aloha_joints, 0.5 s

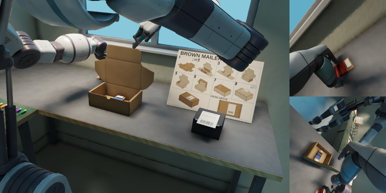R joints 66 37 -52 90 104 -90 -127, 667 -75 328, 35 51 -78, -92 35 -19, 45, tips 21 13 153, 21 102 155, 9 55 93. L joints 52 16 -37 52 14 -54 22, 897 234 30, 0 15 -99, -100 -2 0, 41, tips 21 -16 153, 21 -100 155, 9 -55 93. Torso joints 567. Base. Camera -349 -413 575, 86 26 -44, 31 -95 5
[0.912, 0.281, -0.641, 0.907, 0.247, -0.945, 0.392, 0.35, 0.021, -0.016, 0.153, 0.021, -0.100, 0.155, 0.009, -0.055, 0.093, 1.148, 0.637, -0.915, 1.579, 1.818, -1.575, -2.221, 0.37, 0.021, 0.013, 0.153, 0.021, 0.102, 0.155, 0.009, 0.055, 0.093, 0.567, 0.000, 0.000, 0.000]

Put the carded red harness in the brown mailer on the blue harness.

[0.931, 0.255, -0.643, 0.821, 0.241, -0.885, 0.383, 0.16, 0.022, -0.028, 0.153, 0.022, -0.085, 0.154, 0.009, -0.055, 0.090, 1.150, 0.635, -0.915, 1.574, 1.818, -1.577, -2.222, 0.38, 0.021, 0.012, 0.154, 0.021, 0.103, 0.155, 0.009, 0.055, 0.093, 0.567, 0.000, 0.000, 0.000]
